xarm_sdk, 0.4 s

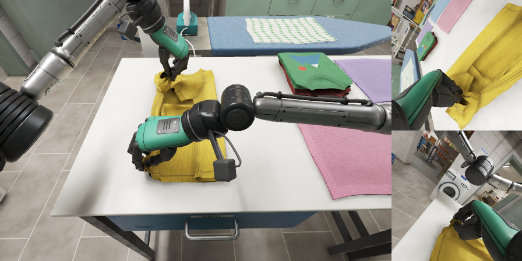R 342 99 936, -1 34 -94, 0 94 34, 0, tips 14 49 120, 23 58 126, 3 57 126, -13 50 122, -28 51 110. L 619 70 972, 17 20 -96, 4 98 21, 0, tips 15 -42 125, 23 -53 126, 1 -50 126, -13 -47 122, -28 -49 110. Base. Head 0 42. Camera 141 0 1284, 65 0 -76, 0 -100 0
right.set_servo_cartesian([341.8, 99.1, 935.9, 160.4, -0.2, -179.7])
right.set_gripper_position(0)
right.move_thumb(14.4, 49.4, 119.6)
right.move_index(22.8, 57.5, 126.0)
right.move_middle(3.3, 57.3, 126.1)
right.move_ring(-12.8, 50.0, 122.1)
right.move_little(-27.9, 51.4, 109.6)
left.set_servo_cartesian([618.8, 69.7, 971.9, 167.7, 9.4, 175.8])
left.set_gripper_position(0)
left.move_thumb(14.6, -42.2, 124.8)
left.move_index(22.6, -52.9, 126.4)
left.move_middle(1.4, -50.2, 125.5)
left.move_ring(-13.0, -47.2, 122.0)
left.move_little(-28.0, -49.5, 109.6)
base.move(0.0, 0.0, 0.0)
head.move(-0.1, 42.0)

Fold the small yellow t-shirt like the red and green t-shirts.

right.set_servo_cartesian([341.8, 90.5, 931.5, 156.3, -0.3, -179.6])
right.move_thumb(19.4, 72.8, 105.5)
right.move_index(19.6, 34.5, 115.1)
right.move_middle(4.7, 46.0, 120.1)
right.move_ring(-12.8, 50.1, 122.0)
right.move_little(-27.8, 51.8, 109.6)
left.set_servo_cartesian([619.6, 44.3, 949.2, 165.4, 9.7, 169.3])
left.move_thumb(20.7, -82.2, 102.2)
left.move_index(18.2, -27.7, 114.3)
left.move_middle(4.8, -39.5, 119.6)
left.move_ring(-13.0, -47.1, 122.0)
left.move_little(-27.9, -49.4, 109.6)
base.move(0.0, 0.1, 0.0)
